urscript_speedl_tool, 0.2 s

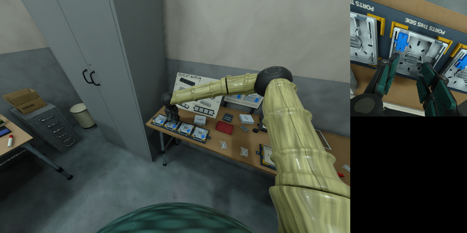R -8 595 662, 14 95 27, -90 0 44, 46. Base. Camera 1435, 0 65 76, 100 0 0

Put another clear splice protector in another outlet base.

speedl(in_tool([-0.017, -0.084, -0.098, 0.01, 0.26, 0.00]), a=5)
rq_move(59)
set_base([0.000, 0.000, 0.00])
